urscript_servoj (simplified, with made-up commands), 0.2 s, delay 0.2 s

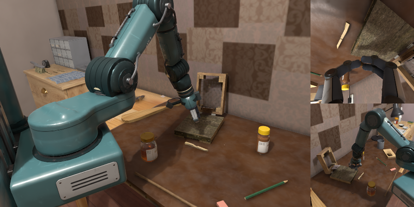R joints -24 -5 43 118 104 -12 -140, 522 188 94, 34 -4 -94, 44 89 12, 1, tips 0 -10 108, 10 4 108, -10 6 109. Torso joints 649. Camera 77 -469 515, 35 85 -40, 91 -41 -8
servoj([-0.4104, -0.0877, 0.7485, 2.0546, 1.8231, -0.2024, -2.4506])
rq_move(253)
set_thumb([0.000, -0.010, 0.108])
set_index([0.010, 0.004, 0.108])
set_middle([-0.010, 0.006, 0.109])
set_torso([0.649])

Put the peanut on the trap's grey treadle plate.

servoj([-0.2618, -0.2731, 0.8078, 1.8535, 1.3404, -0.0859, -2.3852])
rq_move(255)
set_thumb([0.000, -0.010, 0.107])
set_middle([-0.010, 0.005, 0.108])
